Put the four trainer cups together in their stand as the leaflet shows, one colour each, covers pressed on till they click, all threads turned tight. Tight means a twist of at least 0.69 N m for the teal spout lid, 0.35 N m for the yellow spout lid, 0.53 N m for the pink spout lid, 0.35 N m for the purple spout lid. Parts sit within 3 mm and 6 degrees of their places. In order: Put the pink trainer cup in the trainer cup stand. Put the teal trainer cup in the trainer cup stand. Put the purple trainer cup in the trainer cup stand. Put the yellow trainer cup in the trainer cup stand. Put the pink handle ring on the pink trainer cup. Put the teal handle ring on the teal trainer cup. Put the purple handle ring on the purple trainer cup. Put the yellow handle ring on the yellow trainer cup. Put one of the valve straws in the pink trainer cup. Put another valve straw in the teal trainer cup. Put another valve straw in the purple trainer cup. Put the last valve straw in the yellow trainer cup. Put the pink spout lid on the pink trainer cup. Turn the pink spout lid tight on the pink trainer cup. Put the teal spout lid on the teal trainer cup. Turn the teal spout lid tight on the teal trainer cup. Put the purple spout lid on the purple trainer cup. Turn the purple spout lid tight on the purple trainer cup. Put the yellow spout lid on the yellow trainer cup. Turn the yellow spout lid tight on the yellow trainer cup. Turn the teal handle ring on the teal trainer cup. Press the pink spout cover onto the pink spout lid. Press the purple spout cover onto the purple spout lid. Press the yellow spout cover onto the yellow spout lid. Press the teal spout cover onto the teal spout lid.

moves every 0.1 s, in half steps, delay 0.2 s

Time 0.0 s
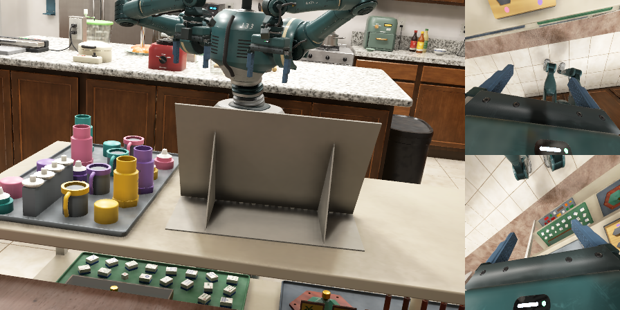C517 R474563704501600500586499449110e411526743 L535563662500600499414500551110e605498687

hold
R500494500 L500494500
R500480500e500482500 L500480500e500482500
R500464500e500464500 L500464500e500464500
R500454500e500456500 L500454500e500456500
R500454500e500456500 L500452500e499456501
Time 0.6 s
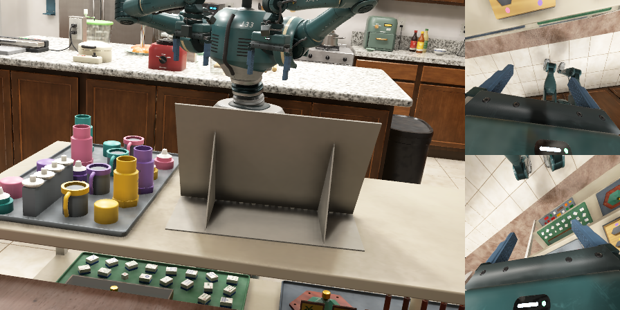C517 R474558704501600500586499449110e411522743 L535558662500600499414500551110e605494687

R500456500e500458500 L500456500e499458501
R500468500e500464500 L500468500e501462499
R500484500e497476500 L500484500e500474497
hold
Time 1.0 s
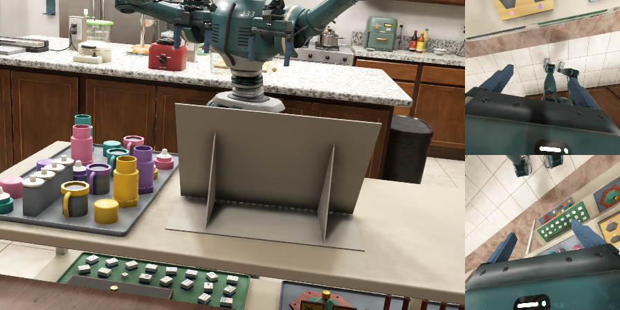C517 R474549704501600500586499449110e411513743 L535548662500600499414500552110e605484688

hold
hold
hold
hold
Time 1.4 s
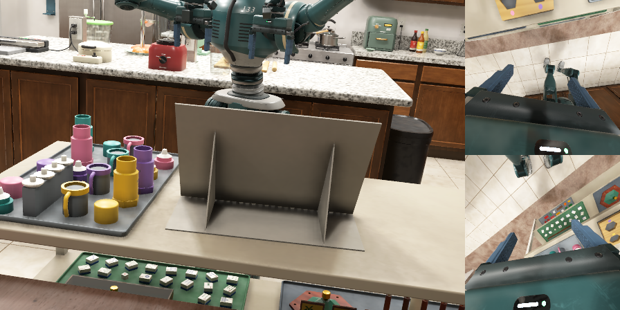C517 R474549704501600500586499449110e411512743 L535548662500600499414500551110e605483687

B502500504
B508500513
B514501524
B520502535
B526502545
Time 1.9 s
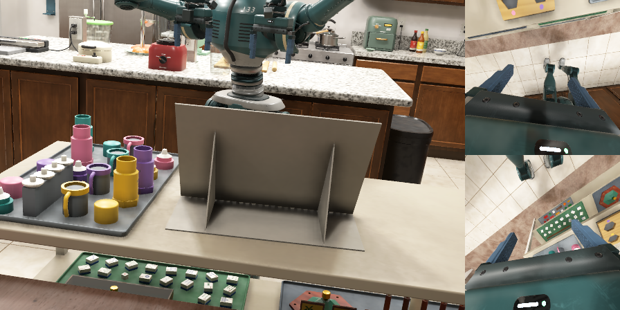C517 R474548701501600500587499451110e411512736 L537548661500600499413500549110e607483688

B530502554
B534503561
B538504567
B541504572
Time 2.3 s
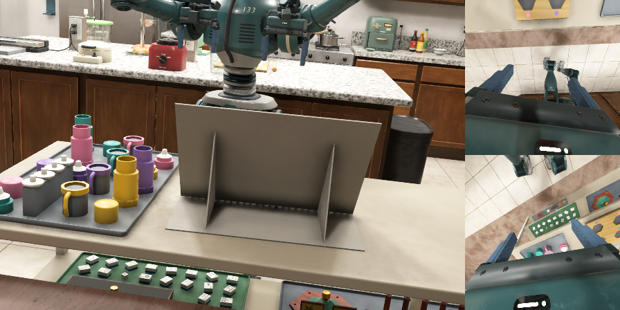C517 R481548684501600500594499465110e414512707 L549548653500600499407500536110e615483691

B543504575
B544505576
B543505577
B542505576
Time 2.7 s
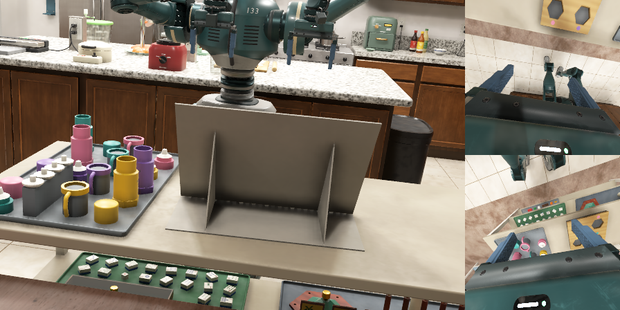C517 R496548660501600500599499487110e426512666 L569548645500600499401500514110e625483697

B541504572
B538504567
B535503562
B531503554
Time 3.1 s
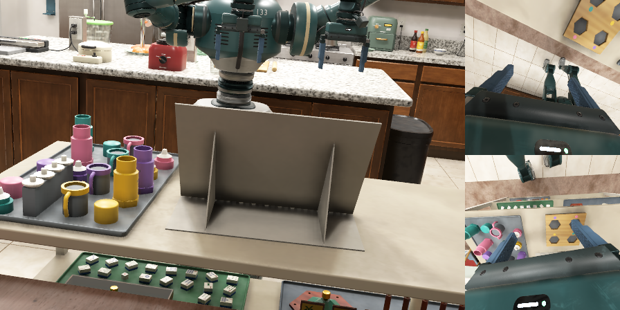C517 R517548640500600501600499510110e446512631 L591548642500600499400500491110e634483705

B526502546
B520501536
B514501526
B508501515
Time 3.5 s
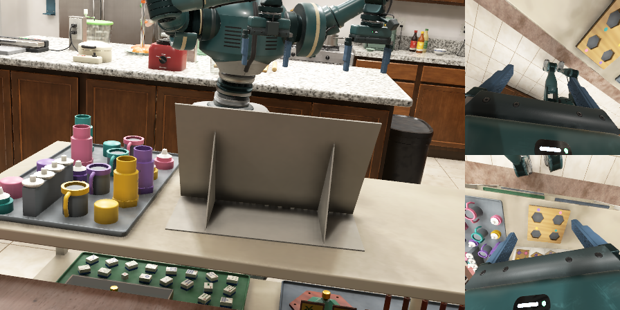C517 R534549629500600501597500526110e464512610 L607548643500600499403500475110e638483711

hold
hold
hold
hold
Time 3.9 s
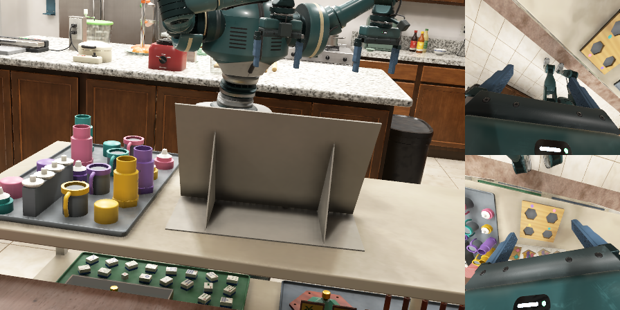C517 R538549627500600501596500529110e467512607 L611548643500600499404500471110e639483713

hold
R474506495500502500500e468488502
R446514490500504500494e435486505
R423518485500510500500e417500506
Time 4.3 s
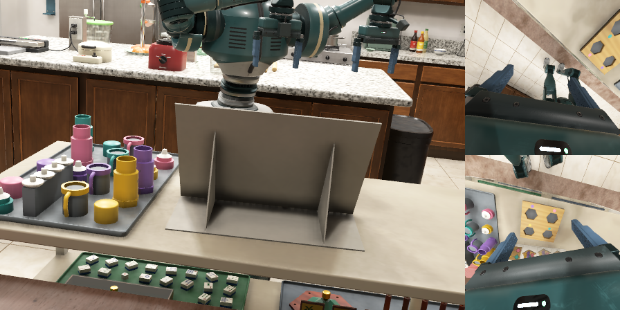C517 R537549627500600501596499529110e464511608 L611548643500600499404500472110e639483713

R410522481500516500493
R408524481500524500500
R409524483501532501497
R412522483501534501500
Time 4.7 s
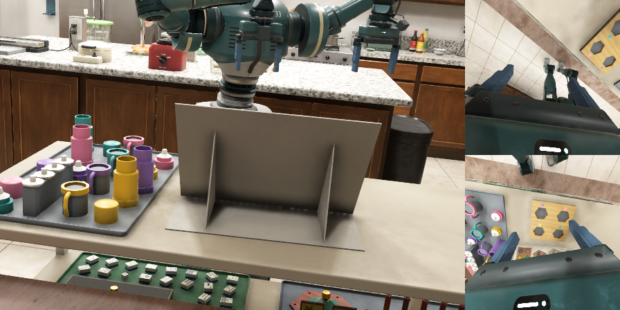C517 R520553623501600500598499520100e444513610 L610548643500600499404500472110e639483713

R415520482501534501496
R416520484500534500500
R418522485499536501497
R419520484500536503500
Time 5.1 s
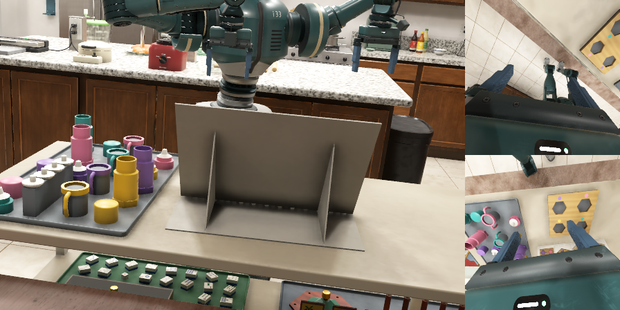C517 R500558619501600501600499493093e423518619 L610548643500600499404500471110e639483713

R417520482501534501497e428512561
R417522482500534500500
R417520482500534500497
R416520484501534501500
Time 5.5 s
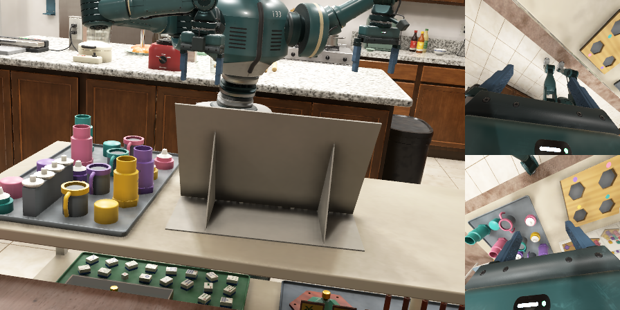C517 R482563615501600500594499467087e407522632 L611548643500600499404500472110e639483713

R417520482500536503497
R419520484499536501500
R419520484500534500496
R416522484500534500500
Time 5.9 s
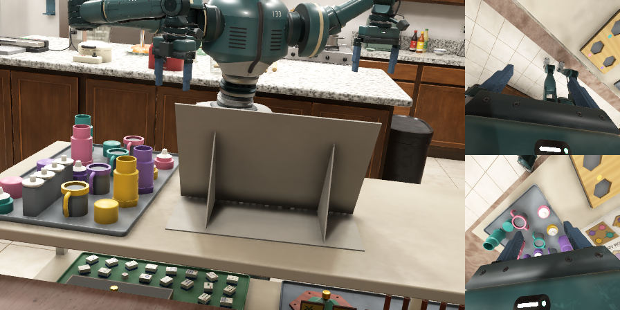C517 R463567611501600501582500442081e396525648 L610548643500600499404500471110e639483713

R417520482499534501497
R419520484500534503500
R417520482501534501497
R412522483500534500500
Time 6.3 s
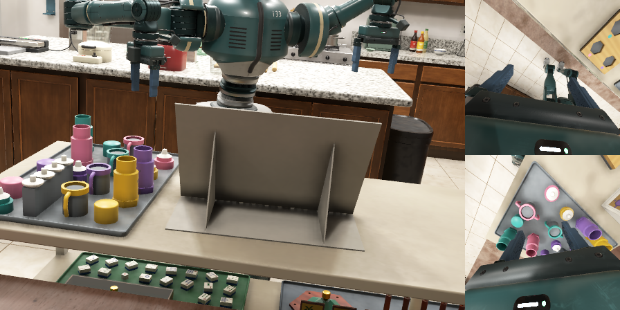C517 R445572608501600500564500423074e391526661 L610548644500600499404500471110e639483713

R408524481499530501497e490504540
R406524480499524501500e492506531
R409524480500518500500e494504524
R427522486e496500516
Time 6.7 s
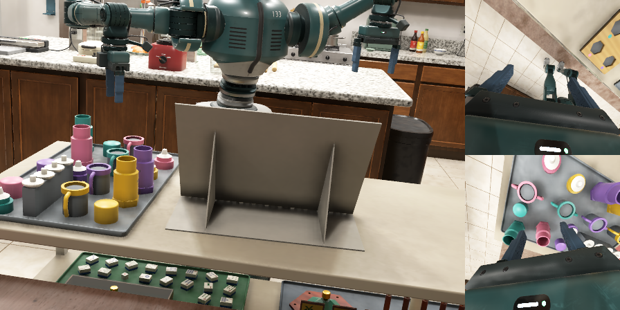C517 R425577604500600501543500410068e389527670 L610548644500600499404500471110e639484713

R449520490499502501500e497498509
R473514494e497500503
R493510499
R500506500
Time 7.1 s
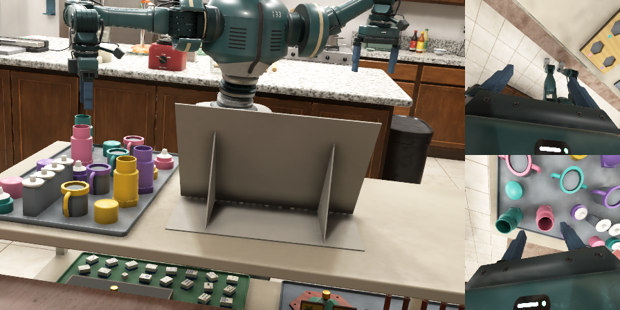C517 R410582601501600500537500407068e388527673 L610548643501600499404500472110e639483713

R501504501
hold
R500502500
hold
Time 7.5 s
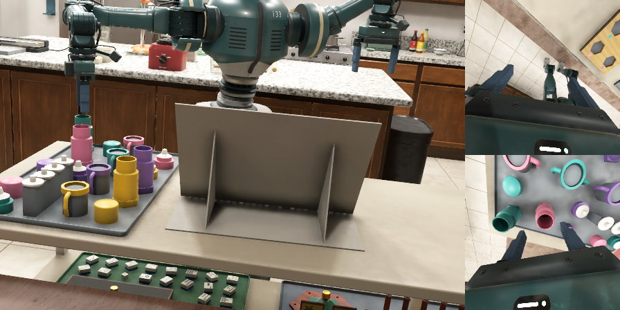C517 R410583601500600500538500407068e388527673 L610548643500600499404500472110e639483713

hold
hold
R500516492500494500500
R500532486500486500500
R498538490500480500500
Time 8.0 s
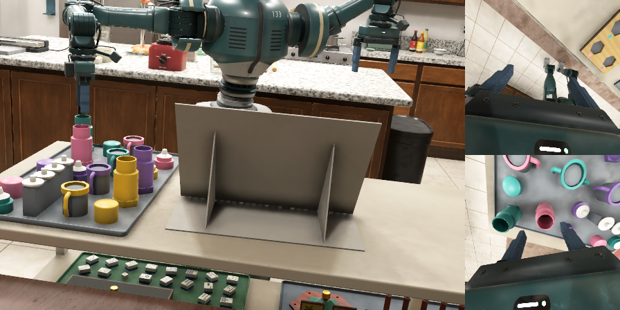C517 R410584600500600500538500408068e388527672 L610548644500600499404500472110e639483713

R499540499500478500500
R500548500500484500500
R500552500500492500500
R500544500
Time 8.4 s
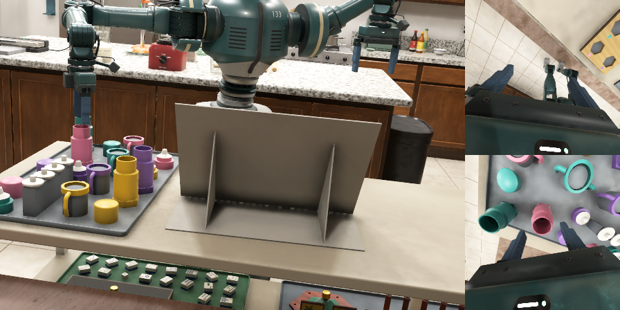C517 R410593599500600500551500414068e389526670 L610548644500600499404500472110e639483713

R500528500
R500512500
R501504501
hold
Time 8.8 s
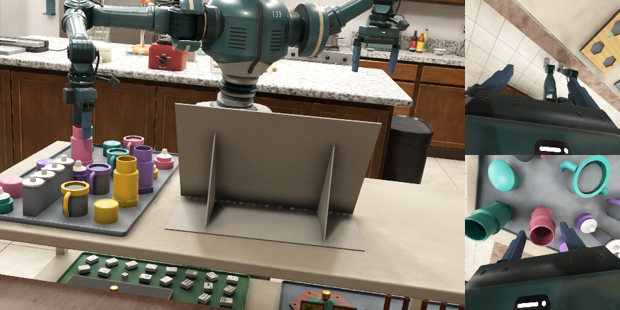C517 R410601599500600500553500415068e389526668 L610548643500600499404500472110e639483713

R499500501500500500460
R500500500500500500460
R500500500500500500460
R500500500500500500460
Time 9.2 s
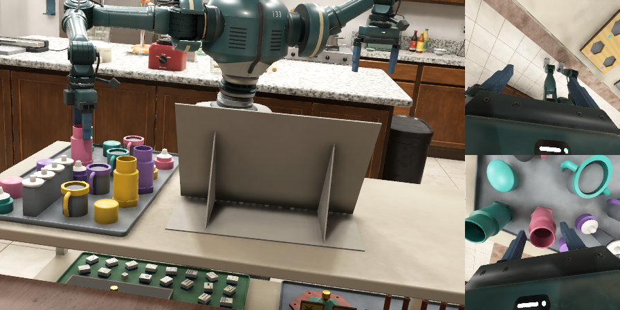C517 R410601599500600500553500415064e389526668 L610548643500600499404500471110e639483713

R500500500500500500460
R500500500500500500490
R500500500500500500490
R500500500500500500490
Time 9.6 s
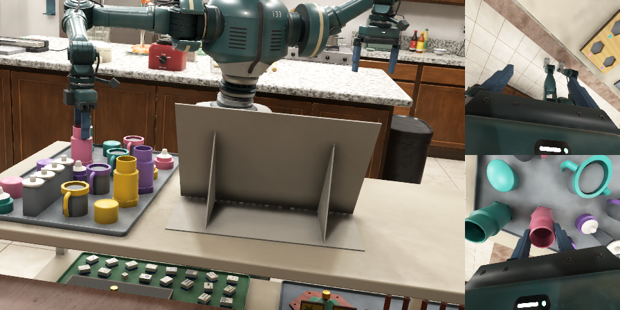C517 R410601599500600500553500415044e389526668 L610548643500600499404500472110e639483713

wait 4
R500476500
R501448499
R508426500
R518418501
R548434502500502500500
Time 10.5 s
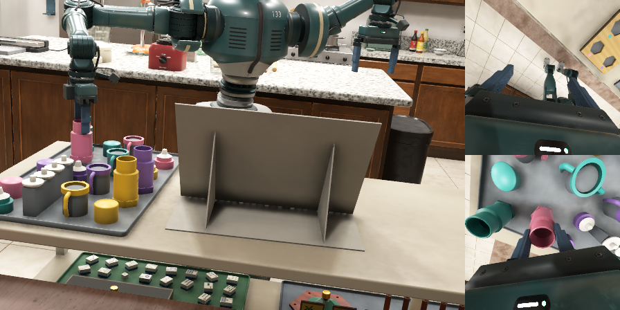C517 R410594599500600500553500415044e389526670 L610548643500600499404500471110e639483713

R576458504500506500500
R593480503500508500500
R601496504500510500500
R602504506501514499500
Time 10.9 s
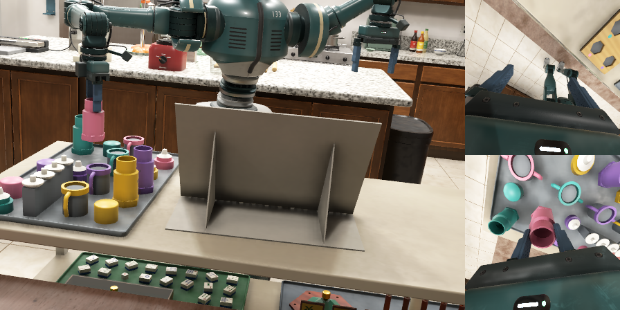C517 R423581599500600500550500414044e389526666 L610548643501600499404500471110e639483712

R602504506501518499500
R603504504500520500500
R603504504499520499500e531500430 Le501500501
R602504506499520499500e538496428
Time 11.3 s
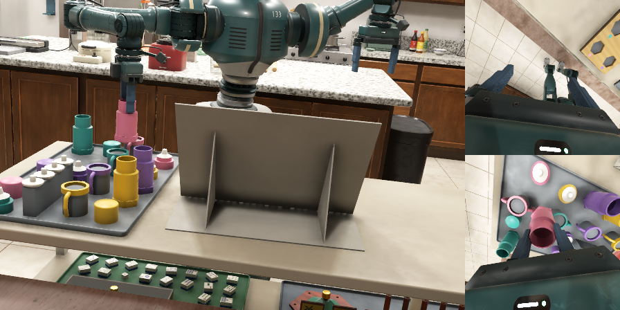C517 R445582601500600501540501408044e394527652 L610548643501600499404500472110e639483713

R602502506500520500500e545498424
R602504506500518500500e556502421
R603504504499518499500e560502425
R602504506499520499500e566500428
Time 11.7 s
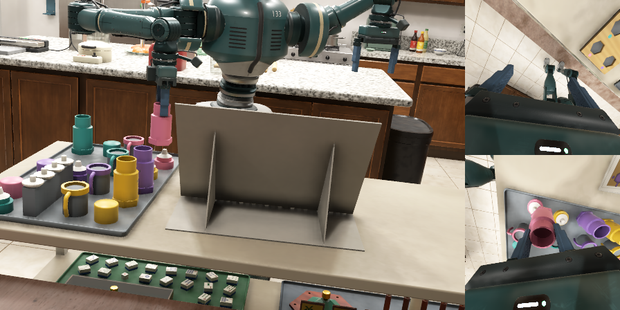C517 R469582602500600500526501403044e404527635 L610548643501600499404500472110e639483712

R601504504500520500500
R602502503500520500500
R603502504500520497500
R602502506499520499500
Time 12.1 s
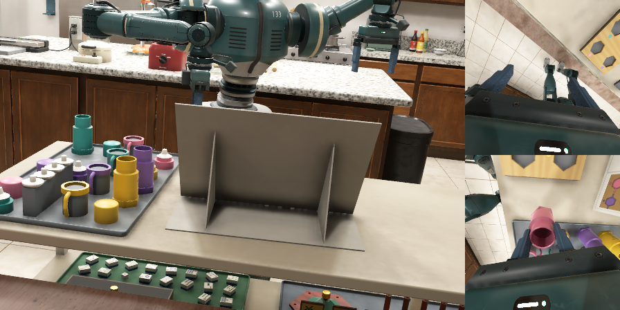C517 R491583603499600500511500401044e421527619 L610548643501600499404500472110e639483712

R602504506499518499500
R602504506500518500500e597496462
R602504506500520500500
R602502503499518499500
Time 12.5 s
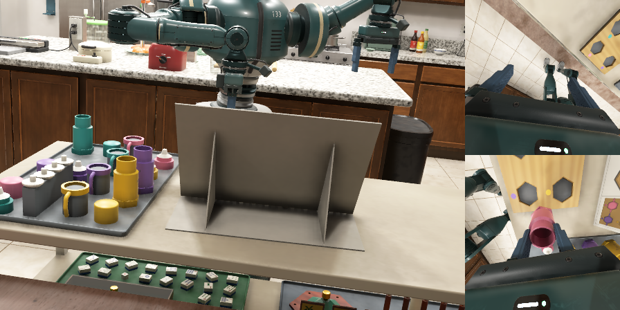C517 R515584604500600500496500400044e442528609 L610548643501600499404500471110e639484712

R602504503499514499500
R602504506499510499500
R598506504499508499500
R576510504
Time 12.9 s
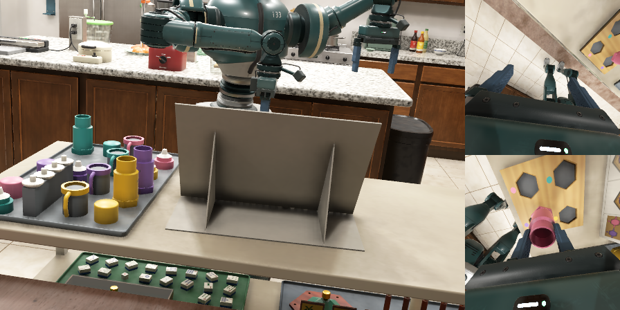C517 R537585606499600500484500401044e465529606 L610548643501600499404500472110e639484713

R552514503
R525512499
R507510498
R500506500
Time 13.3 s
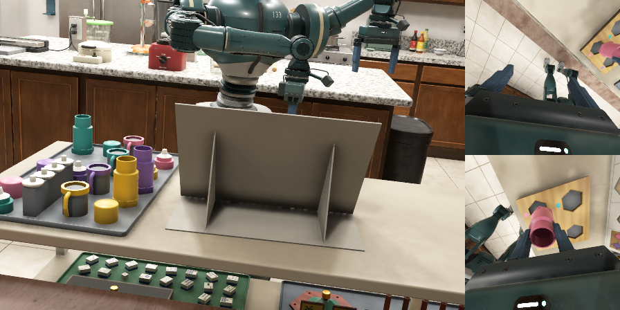C517 R553588607500600500481500402044e478530607 L611548643501600499404500472110e639484713

R499504499
R499502499
R499502499
hold
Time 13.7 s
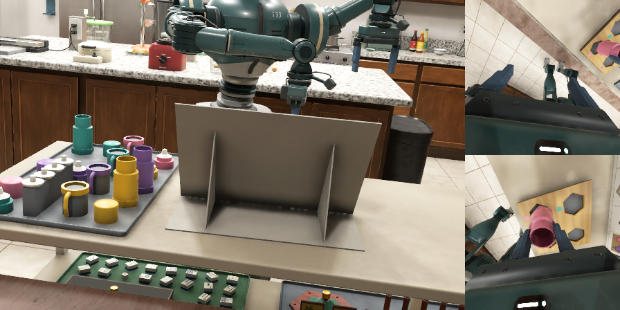C517 R553589606500600500481500402044e477531607 L610548643500600499404500472110e639484713

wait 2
R500500503
R500500506
R502500507
R503502508
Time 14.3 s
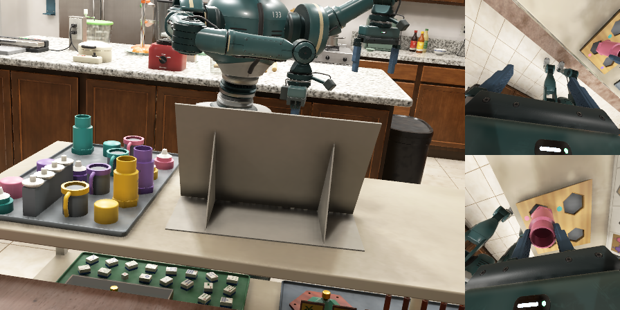C517 R553589607500600500481500402044e477531607 L610548643500600499404500471110e639484713

R502502510
R500500508
R500502506
R500506503
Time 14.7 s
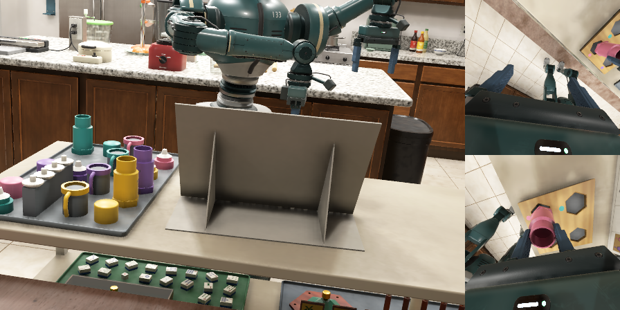C517 R553589609500600500481500402044e478531607 L610548643500600499404500471110e639484713

R500510500
R500510500
R500510500
R500510500
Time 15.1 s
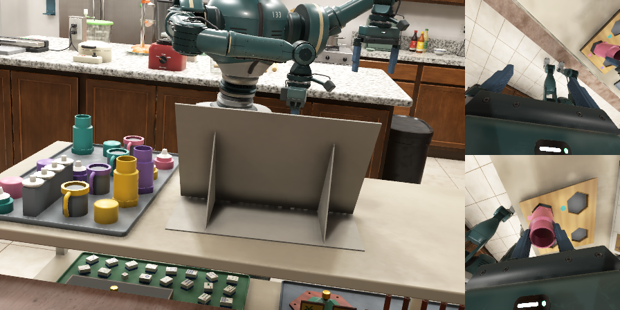C517 R553591609500600500481500402044e478532607 L610548643500600499404500471110e639484713

R500510500
R501510501
R500510500
R500510500
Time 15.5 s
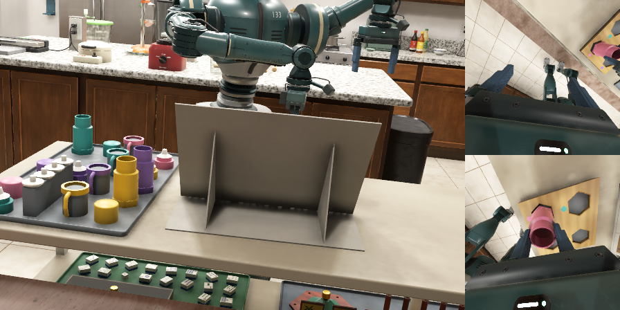C517 R553593609500600500481500402044e478533607 L610548643500600499404500472110e639484713

R500510500
R500510500
R500510500
R500510500
